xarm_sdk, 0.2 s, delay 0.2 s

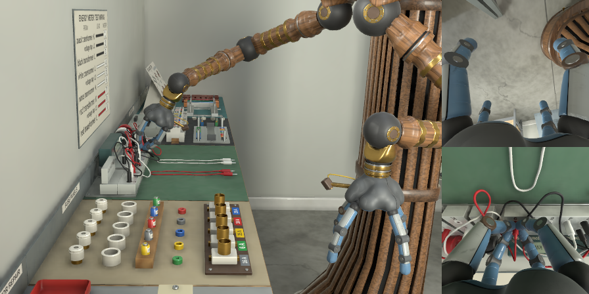R 789 -267 63, 48 0 -88, 61 71 34, 8, tips 0 -12 175, 12 0 175, 2 15 177, -15 -2 177. L 157 597 51, 0 0 -100, 45 -89 0, 195, tips 0 110 179, 110 0 179, 0 -110 179, -110 0 179. Base. Camera 550 1700 576, -3 -97 -25, -100 3 3
right.set_servo_cartesian([788.6, -266.6, 62.6, 158.8, 19.9, 131.8])
right.set_gripper_position(34)
right.move_thumb(0.0, -12.2, 175.2)
right.move_index(12.3, 0.4, 175.2)
right.move_middle(2.0, 15.2, 177.1)
right.move_ring(-15.2, -1.5, 176.8)
left.set_servo_cartesian([157.4, 597.4, 50.9, 179.8, -0.1, 26.7])
left.set_gripper_position(850)
left.move_thumb(0.0, 109.8, 178.8)
left.move_index(109.8, 0.0, 178.8)
left.move_middle(0.0, -109.8, 178.8)
left.move_ring(-109.8, 0.0, 178.8)
base.move(0.0, 0.0, 0.0)

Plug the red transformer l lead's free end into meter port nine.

right.set_servo_cartesian([789.0, -266.7, 60.2, 159.0, 19.7, 131.9])
right.set_gripper_position(76)
right.move_thumb(0.0, -23.5, 177.1)
right.move_index(21.9, 0.3, 176.7)
right.move_middle(0.0, 21.6, 176.5)
right.move_ring(-21.7, 0.3, 176.3)
left.set_servo_cartesian([158.0, 597.3, 51.0, 179.8, -0.1, 26.8])
base.move(0.1, 0.0, 0.0)
